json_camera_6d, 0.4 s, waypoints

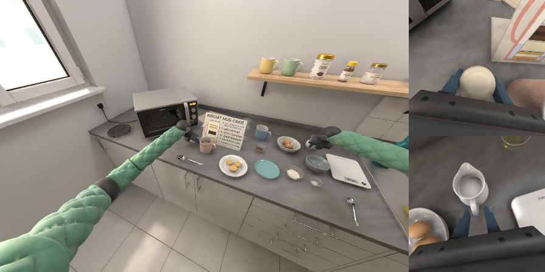R 748 75 931, 25 41 88, 86 32 -40, 31. L -76 31 1031, 28 42 87, 83 34 -43, 61. Base. Head -1 38. Camera 1593, 0 -78 -62
{"right": {"position": [0.748, 0.075, 0.931], "rotation": [0.442, -0.854, 0.274, 0.861, 0.318, -0.397], "gripper": 0.031}, "left": {"position": [-0.076, 0.031, 1.031], "rotation": [0.478, -0.841, 0.252, 0.834, 0.345, -0.431], "gripper": 0.061}, "base": [0.000, 0.000, 0.000], "head": [-0.023, 0.662]}

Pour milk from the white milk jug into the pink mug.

{"right": {"position": [0.748, 0.077, 0.934], "rotation": [0.444, -0.855, 0.268, 0.857, 0.316, -0.408], "gripper": 0.000}, "left": {"position": [-0.076, 0.033, 1.031], "rotation": [0.479, -0.841, 0.250, 0.834, 0.347, -0.429], "gripper": 0.051}, "base": [0.000, 0.000, 0.000], "head": [-0.020, 0.661]}
